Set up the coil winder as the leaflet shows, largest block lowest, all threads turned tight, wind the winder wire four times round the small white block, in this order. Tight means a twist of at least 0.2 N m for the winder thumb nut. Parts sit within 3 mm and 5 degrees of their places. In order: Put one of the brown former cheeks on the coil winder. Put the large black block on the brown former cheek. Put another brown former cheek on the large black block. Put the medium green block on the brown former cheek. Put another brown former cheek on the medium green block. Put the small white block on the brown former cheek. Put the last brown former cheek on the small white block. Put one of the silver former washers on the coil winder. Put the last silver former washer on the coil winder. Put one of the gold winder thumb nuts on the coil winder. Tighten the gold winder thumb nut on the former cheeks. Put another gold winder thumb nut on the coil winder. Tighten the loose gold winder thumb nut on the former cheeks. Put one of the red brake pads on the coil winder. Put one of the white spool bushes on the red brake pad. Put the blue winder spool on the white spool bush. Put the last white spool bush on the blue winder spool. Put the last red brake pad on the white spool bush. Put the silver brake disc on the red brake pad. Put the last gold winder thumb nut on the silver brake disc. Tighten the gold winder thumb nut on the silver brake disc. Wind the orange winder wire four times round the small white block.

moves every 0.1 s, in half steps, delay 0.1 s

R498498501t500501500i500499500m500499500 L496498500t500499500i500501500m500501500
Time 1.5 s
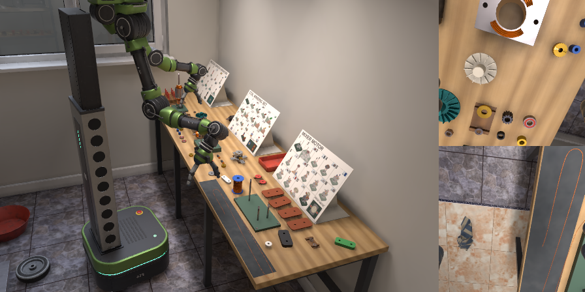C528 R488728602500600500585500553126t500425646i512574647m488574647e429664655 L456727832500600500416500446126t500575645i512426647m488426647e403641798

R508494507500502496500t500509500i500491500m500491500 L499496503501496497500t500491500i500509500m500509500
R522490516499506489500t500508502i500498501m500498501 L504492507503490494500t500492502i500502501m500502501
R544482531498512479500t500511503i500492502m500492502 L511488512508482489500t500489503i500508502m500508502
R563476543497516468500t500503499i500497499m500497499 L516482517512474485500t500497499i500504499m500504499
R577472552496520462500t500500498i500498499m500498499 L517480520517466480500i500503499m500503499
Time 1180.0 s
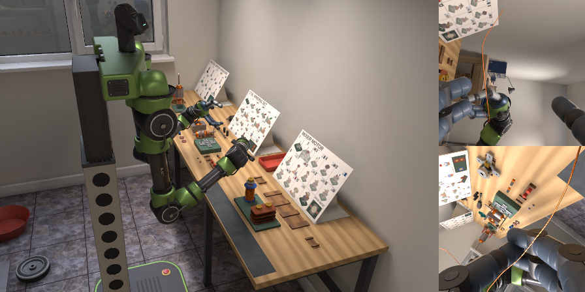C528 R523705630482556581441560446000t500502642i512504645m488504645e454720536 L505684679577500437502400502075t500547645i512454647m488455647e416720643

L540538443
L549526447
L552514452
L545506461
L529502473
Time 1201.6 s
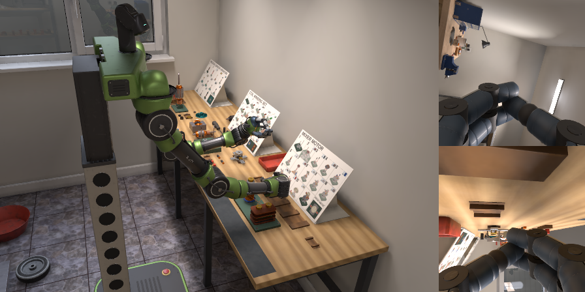C528 R564754641454547575417506445000t500502642i512504645m488504645e500702556 L558673618549478416505404528000t500500643i512498645m488498645e446713644

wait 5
R507500496499502498500 L504498495501502502500
R516500492498502496500 L511500490503502501500
R528502485499504494500 L520500483503504501500
R535504481498504492500 L526502477504504500500
R538506478497506490500 L529502473504504500500
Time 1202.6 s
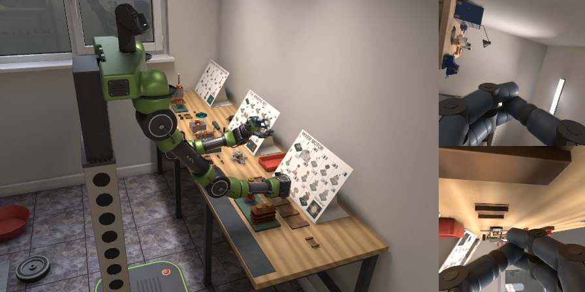C528 R566754641455548575416507446000t500502642i512504645m488504645e501701556 L560673617548479415506404528000t500500643i512498645m488498645e447713644

R540504477496506488500 L529500473504504500500
R541502474498506488500 L528502472504504500500
R540502472499506489500 L528500472504504498500
R539502471500506491500 L527500470504504498500
R539500471501506493500 L527498470
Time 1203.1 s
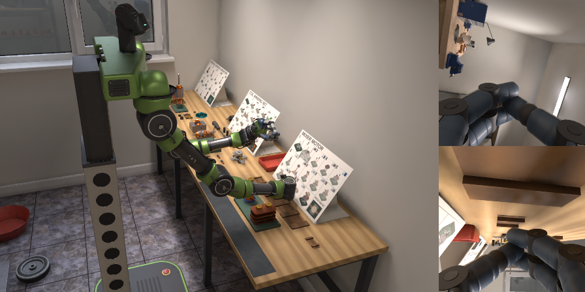C528 R575756636462552576415513449000t500502642i512504645m488504645e505699555 L566673612545481413507403525000t500500643i512498645m488498645e454710644

R538498469501506493500 L524500469502504499500
R534498466 L524498469501504497500
R533498464499504494500 L522498468
R532496463501504493500 L521498466501502497500
R530496462502506495500 L517498464499502498500
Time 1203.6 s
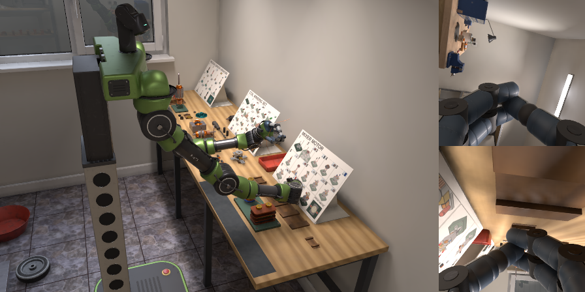C528 R583756629467554578414516452000t500502642i512504645m488504645e509696553 L572673605542480411505403524000t500500643i512498645m488498645e461706642

R527496461502506495500 L517498464499502498500
R525496457501506497500 L516496462499504498500
R523496458501506497500 L514498463
R524496456502506499500 L514498461501504497500
R521496458502506499500 L512498462
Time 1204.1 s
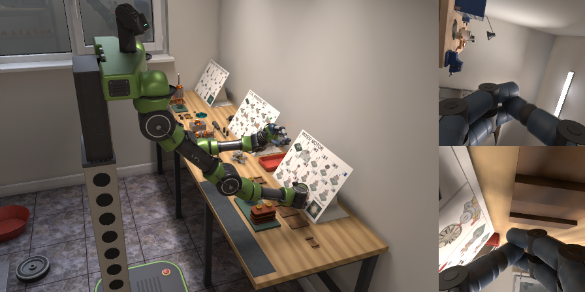C528 R589756621472554579412520456000t500502642i512504645m488504645e512694550 L576673598540479411505403524000t500500643i512498645m488498645e466703640

R517496459502506499500 L511498465499504498500
R514496466 L508496473
R507496478502504499500 L503498480
hold
hold
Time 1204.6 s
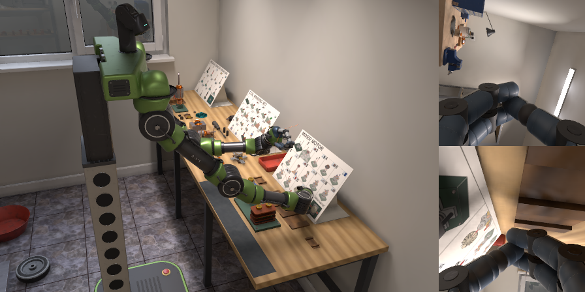C528 R594756614475553581411520459000t500502642i512504645m488504645e514693546 L578673591538479410504403525000t500500643i512498645m488498645e469700637

hold
hold
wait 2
R494494501 L497496504
hold
hold
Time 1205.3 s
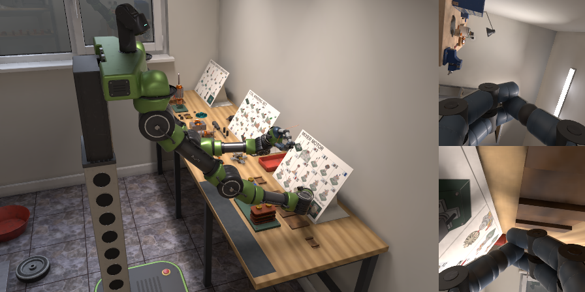C528 R594755613476553581411521460000t500502642i512504645m488504645e513694546 L578673591538479410504403525000t500500643i512498645m488498645e469700637

hold
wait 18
R501498493 L498500492
R502500483 L501500484
R507502469498502501500 L503502471
R508504460 L506504463499500498500
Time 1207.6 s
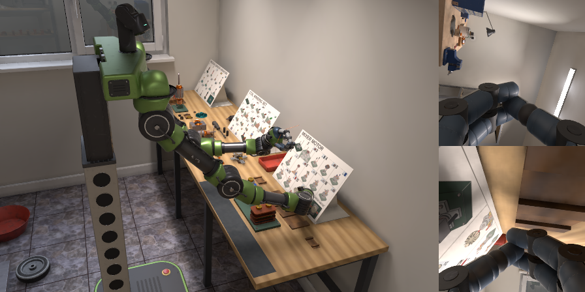C528 R594755612476553581411521460000t500502642i512504645m488504645e513694546 L579673590538479410504403525000t500500643i512498645m488498645e470700637

R510504454496502502500 L505506459
R509502452498502501500 L506504456
R507500453499504503500 L505504457
R506498452502506504500 L504502455498502501500
R504496451504506503500 L503504458
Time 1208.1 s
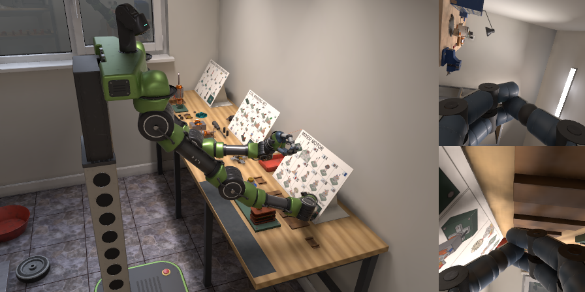C528 R596757603477554581409519462000t500502642i512504645m488504645e515693542 L580675581537478410503403525000t500500643i512498645m488498645e472698633

R502494452505506504500 L501504459498504501500
R499492451505506504500 L499504460498504501500
R496492450505506504500 L499502460498504501500
R492490450506506503500 L499504460496504502500
R490490451506504503500 L497504459
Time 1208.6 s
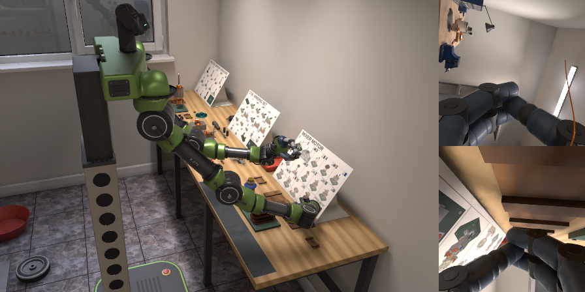C528 R597756593480551584407517467000t500502642i512504645m488504645e513695537 L581676572535477409505404527000t500500643i512498645m488498645e475696630

R487490453507502505500 L496504462497502504500
R487488455 L496504462497502504500
R485490458505498504500 L496504466
R487492466505498504500 L497502472
R489494479 L495502482498500501500
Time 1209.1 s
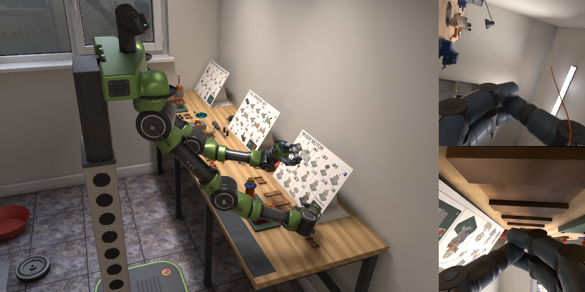C528 R595754584480547586406516470000t500502642i512504645m488504645e509698532 L581677565534476409507404528000t500500643i512498645m488498645e476694626

hold
hold
L496498502
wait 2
R500492487501504497500 L498498496
R505488470501510497500 L499498489
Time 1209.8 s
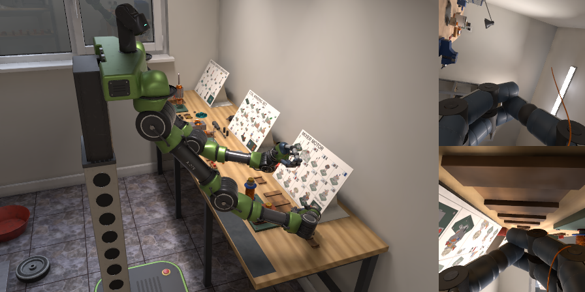C528 R594754582479545587406515469000t500502642i512504645m488504645e509698531 L581677563534475409508405529000t500500643i512498645m488498645e476694625

R511482451503516496500 L500496482
R515476438503520496500 L500496475
R518474432503522496500 L501496472
R521472428504524495500 L501496472
R523472427505522497500 L502498474
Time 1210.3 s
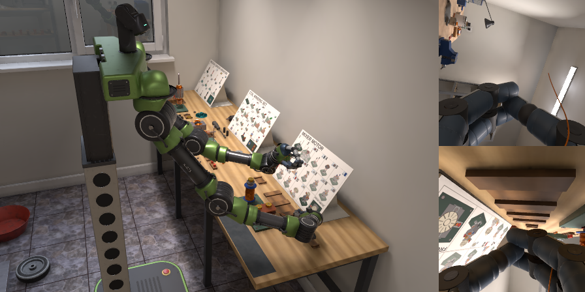C528 R597751572489545589404518479000t500502642i512504645m488504645e504702528 L582677559534475409508405529000t500500643i512498645m488498645e478692623

R524470429505522497500 L501498477
R525470431505520497500 L501496477
R525470431505520497500 L499496476
R526468430505520497500 L499498476
R526468432506520499500 L498498479
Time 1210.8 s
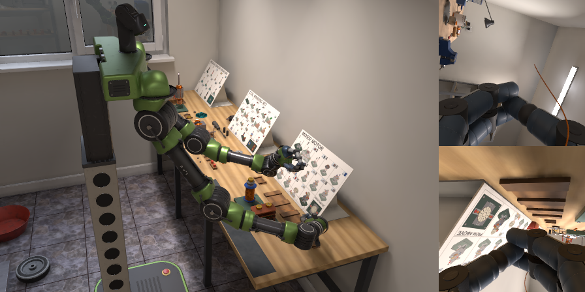C528 R603746558504541591402520495000t500502642i512504645m488504645e501704523 L582677554534475409508405529000t500500643i512498645m488498645e480689620

R526468432505518497500 L499496480
R526468432505518497500t500514491 L497496481
R526468432505516497500t500508494i500490495m500490495 L497496481
R525468431504516498500t500502498i500495498m500495498 L497498481
R525468431504516498500t500496501i500500501m500501500 L497498481
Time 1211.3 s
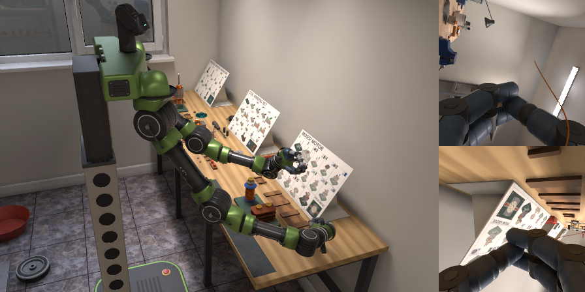C528 R609740544516538591403521508000t500502642i512504645m488504645e501703518 L583677549534475409508405529000t500500643i512498645m488498645e481687618

R523468432504516498500t500496502i500502501m500502501 L497496481
R519472441505514497500t500497501 L496498484
R515476451504512498500m500501500 L496496488
R509484470 L495498494
Rt500498501
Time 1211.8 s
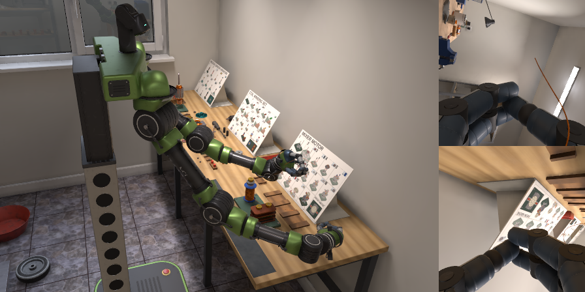C528 R614734530526535590404522519000t500498643i512505646m488506646e503700513 L583677545534475409508405529000t500500643i512498645m488498645e482684616

R500494496499502498500
hold
hold
hold
R496498502i500501500
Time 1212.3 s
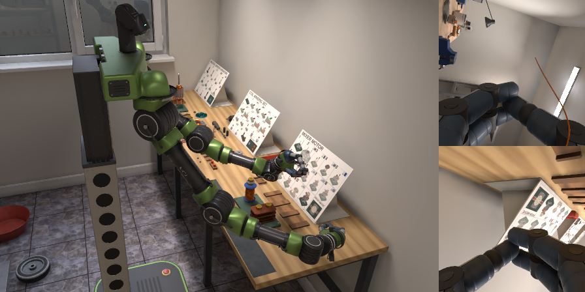C528 R615733528528535590405523521000t500498643i512505646m488506646e503700513 L583677545534475409508405529000t500500643i512498645m488498645e482684615

hold
R497498504 L494496501
hold
hold
hold
hold
hold
hold
hold
hold
hold
hold
hold
hold
hold
hold
hold
hold
hold
hold
hold
hold
hold
Rm500499500
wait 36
Rt500498500
hold
hold
Rt500498501
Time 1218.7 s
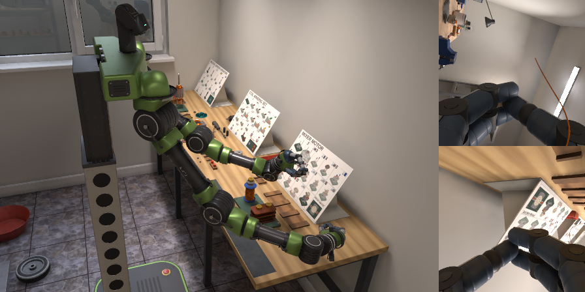C528 R615733529528535590405523521000t500497643i512505646m488505646e503700513 L583677545534475409508405529000t500500643i512498645m488498645e482685615

hold
Rt500499501
hold
hold
Ri500499500
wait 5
Ri500499500
hold
R496494497
R492482481500500496500
R488466461498498492500i500499499
R483448434495498487500i500498499
